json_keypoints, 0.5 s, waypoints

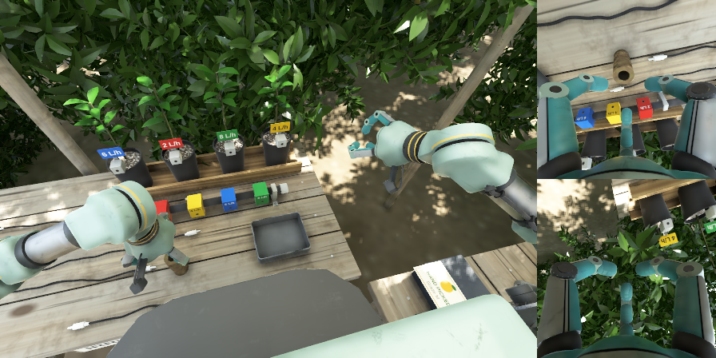R 488 -349 271, 81 14 -58, 32 71 63, 30, tips 0 -23 132, 20 11 132, -20 11 132. L 378 164 133, 17 6 -98, -33 94 0, 56, tips 0 36 138, 31 -18 137, -31 -18 137. Base. Camera 99 -20 684, 61 -14 -78, -23 -97 0
{"right": {"points": [391.7, -365.9, 339.8, 480.3, -366.7, 255.1, 496.5, -331.3, 286.3], "thumb": [0.0, -23.3, 132.4], "index": [20.1, 11.0, 132.3], "middle": [-19.7, 11.3, 132.2]}, "left": {"points": [357.4, 156.9, 250.7, 365.0, 199.6, 132.5, 390.2, 128.0, 132.7], "thumb": [0.0, 35.9, 137.6], "index": [31.1, -17.9, 137.4], "middle": [-31.2, -17.9, 137.4]}, "base": [0.0, 0.0, 0.000]}

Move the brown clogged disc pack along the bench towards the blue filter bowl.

{"right": {"points": [391.4, -365.3, 340.2, 480.0, -366.2, 255.4, 496.1, -330.7, 286.7], "thumb": [0.0, -23.3, 132.0], "index": [20.2, 11.0, 132.2], "middle": [-19.8, 11.3, 132.1]}, "left": {"points": [361.6, 154.0, 172.2, 368.7, 196.3, 53.8, 394.0, 124.5, 54.2], "thumb": [0.0, 35.2, 136.8], "index": [30.8, -18.3, 137.5], "middle": [-30.8, -18.3, 137.5]}}
